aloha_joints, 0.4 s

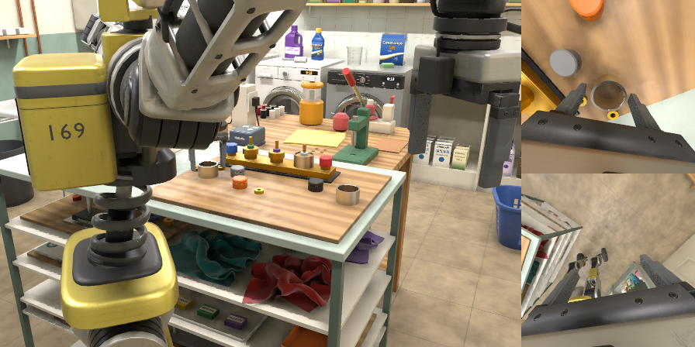R joints -9 124 21 117 -56 83 -146, 342 -317 314, 0 0 -100, 0 -100 0, 110. L joints 58 104 -90 105 90 -58 -87, 249 530 45, 0 -1 -100, -100 -4 0, 76. Torso joints 484. Base. Camera -26 -730 482, 31 89 -34, 95 -33 0
[1.020, 1.821, -1.577, 1.835, 1.567, -1.012, -1.513, 0.69, -0.153, 2.165, 0.371, 2.046, -0.969, 1.455, -2.543, 1.00, 0.484, 0.000, 0.000, 0.000]

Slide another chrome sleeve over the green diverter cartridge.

[1.016, 1.817, -1.582, 1.833, 1.563, -1.003, -1.507, 0.69, -0.153, 2.164, 0.370, 2.046, -0.969, 1.455, -2.543, 1.00, 0.484, 0.000, 0.000, 0.000]
